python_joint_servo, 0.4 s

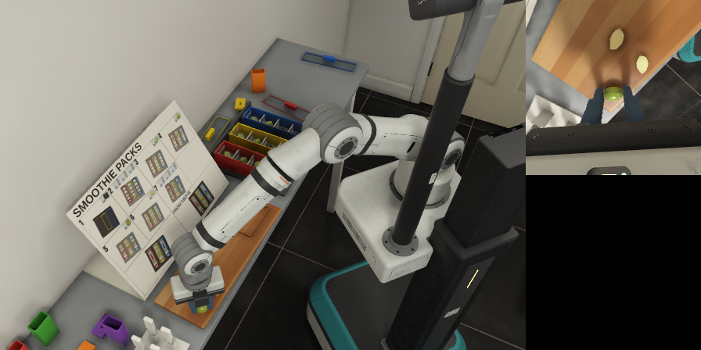R joints -98 53 71 1 55 104, -36 664 885, -1 0 -100, -11 -99 0, 27. Torso joints 505. Base. Camera -616 748 2003, 61 -25 -75, -38 -92 0
arm.servo_j([-1.712, 0.926, 1.243, 0.009, 0.967, 1.817])
arm.gripper.move(0.027)
torso.move(0.505)
base.move(0.000, 0.000, 0.000)

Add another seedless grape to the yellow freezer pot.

arm.servo_j([-1.705, 0.879, 1.266, 0.009, 0.992, 1.810])
arm.gripper.move(0.026)
